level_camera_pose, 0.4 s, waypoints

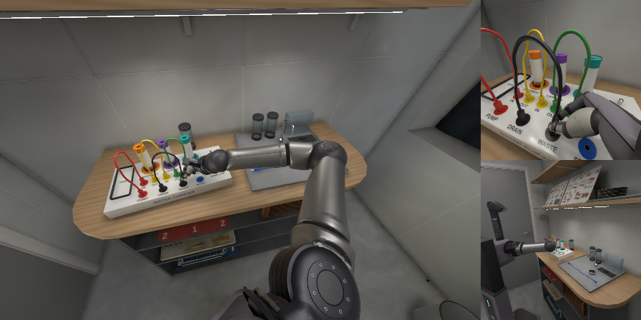R -217 470 385, -65 70 -29, -32 9 94, 0, tips 13 32 106, 14 46 106, 5 38 53, -9 36 47. Base. Head -43 45. Camera 1410, 0 70 71, 100 0 0
R446617346435570471468509594000t500500500i500500500m500500500r500500500 B500500500 E500500

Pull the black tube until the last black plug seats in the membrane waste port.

R445617346436571471468510594000t501520492i503481492m500500501r500500501
